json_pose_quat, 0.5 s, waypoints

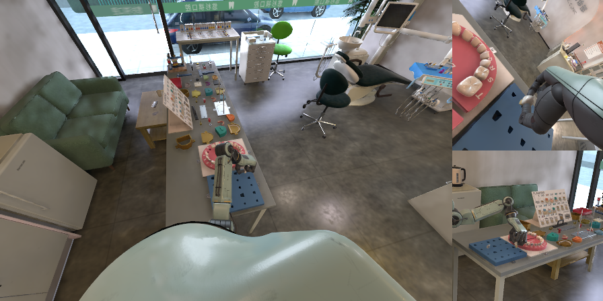R 411 -404 45, -20 4 -98, -21 -98 0, 6, tips 23 37 129, 25 72 130, 8 52 77, -13 50 69. Base. Head -35 52. Camera 92 -43 835, 51 -35 -78, -57 -82 0
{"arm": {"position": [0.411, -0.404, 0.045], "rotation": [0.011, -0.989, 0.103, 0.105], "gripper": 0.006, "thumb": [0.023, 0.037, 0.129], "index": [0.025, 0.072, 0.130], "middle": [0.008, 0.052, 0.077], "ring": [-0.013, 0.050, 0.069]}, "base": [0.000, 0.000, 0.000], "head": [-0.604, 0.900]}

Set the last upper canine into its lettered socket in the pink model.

{"arm": {"position": [0.497, -0.386, 0.060], "rotation": [-0.014, -0.976, -0.194, 0.100], "gripper": 0.000, "thumb": [0.024, 0.047, 0.124], "index": [0.026, 0.064, 0.126], "middle": [0.008, 0.053, 0.077], "ring": [-0.013, 0.052, 0.067]}, "head": [-0.602, 0.900]}
